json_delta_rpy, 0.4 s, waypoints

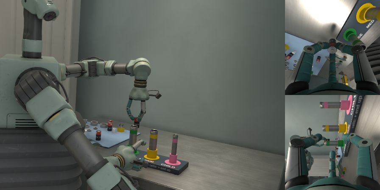R 433 31 96, 70 71 0, -36 35 -87, 61, tips 0 -39 146, 33 19 146, -33 19 146. L 506 299 166, 0 0 -100, 19 -98 0, 21, tips 0 17 146, 15 -9 146, -17 -10 146. Base. Camera 33 -1167 520, 31 94 -16, 95 -30 8

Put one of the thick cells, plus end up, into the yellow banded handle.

{"right": {"position": {"x": 0.0, "y": -0.9, "z": 0.0}, "rotation": {"roll": 0.1, "pitch": 0.0, "yaw": 0.0}, "thumb": {"thumb_x": 0.0, "thumb_y": -0.1, "thumb_z": -0.2}, "index": {"index_x": 0.4, "index_y": 0.1, "index_z": 0.1}, "middle": {"middle_x": -0.4, "middle_y": 0.1, "middle_z": 0.1}}, "left": {"position": {"x": 30.2, "y": -146.9, "z": 57.7}, "rotation": {"roll": -0.1, "pitch": 0.1, "yaw": 0.0}, "grip": 0.04, "thumb": {"thumb_x": 0.0, "thumb_y": -9.0, "thumb_z": -4.1}, "index": {"index_x": -12.0, "index_y": 6.6, "index_z": -6.2}, "middle": {"middle_x": 11.5, "middle_y": 6.5, "middle_z": -5.5}}, "base": {"forward": -0.1, "left": -0.1, "turn_left": 0.0}}
